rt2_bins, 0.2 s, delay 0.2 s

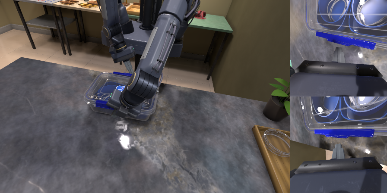R 283 -10 85, 14 47 -87, 10 -88 -46, 0. L 590 5 85, -15 -47 -87, -10 88 -46, 0. Base. Camera 982 162 560, -74 -9 -67, -19 98 8

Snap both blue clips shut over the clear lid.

0 134 128 130 128 128 128 255 122 128 130 128 128 128 255 128 128 128
